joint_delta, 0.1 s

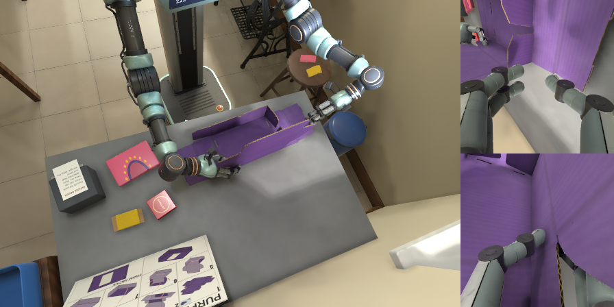R joints 38 9 56 70 -84 -18, 651 -114 48, 21 87 -45, 93 -3 37, 0, tips 0 2 140, 12 20 146, -12 11 145. L joints 48 19 53 63 -104 -90, 632 231 94, 4 -75 -66, 2 66 -75, 26, tips 0 19 144, 12 -24 147, -12 -24 147. Torso joints 627. Base. Camera 832 -321 895, -25 24 -94, 45 89 11

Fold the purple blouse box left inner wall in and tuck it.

R501497481490500492500t500518487i500477491m500478490 L512513473511497482502t500504501i500500500m500500500 T499
